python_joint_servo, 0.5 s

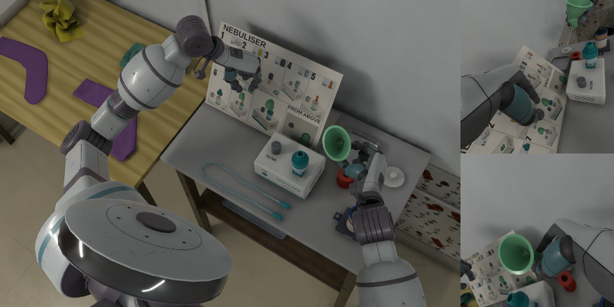R joints 55 37 -45 121 34 -43 91, 672 57 1016, 8 89 -45, 100 -8 1, 7, tips 21 43 153, 23 84 154, 9 56 79. L joints 40 51 4 112 70 -87 -14, 636 410 1007, 0 -1 -100, -82 57 0, 5, tips 21 -40 153, 24 -76 155, 9 -54 93. Torso joints 479. Base. Camera 102 -289 2220, 26 41 -88, 74 -66 -9
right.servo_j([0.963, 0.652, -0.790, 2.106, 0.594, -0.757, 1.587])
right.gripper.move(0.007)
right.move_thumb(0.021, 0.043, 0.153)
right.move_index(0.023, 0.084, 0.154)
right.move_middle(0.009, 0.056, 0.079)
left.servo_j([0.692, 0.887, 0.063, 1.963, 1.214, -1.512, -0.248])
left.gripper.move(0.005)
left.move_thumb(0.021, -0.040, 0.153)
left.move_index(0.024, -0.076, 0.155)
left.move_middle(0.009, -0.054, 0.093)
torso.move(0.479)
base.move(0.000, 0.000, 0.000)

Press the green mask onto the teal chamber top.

right.servo_j([0.604, 0.354, -0.650, 2.195, 0.028, -0.742, 1.848])
right.gripper.move(0.000)
right.move_thumb(0.027, 0.078, 0.138)
right.move_index(0.028, 0.048, 0.141)
left.move_index(0.023, -0.076, 0.155)
